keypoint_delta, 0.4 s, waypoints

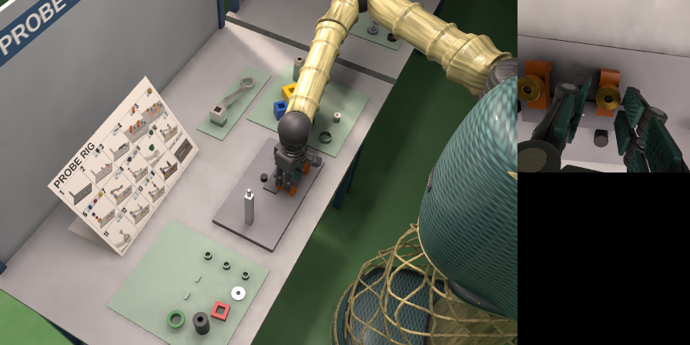R 98 1209 792, -1 100 0, -63 -1 -78, 39. Base. Camera 1281, 1 83 56, 100 -1 0

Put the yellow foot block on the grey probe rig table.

R520472569484497529464497525 B500500501
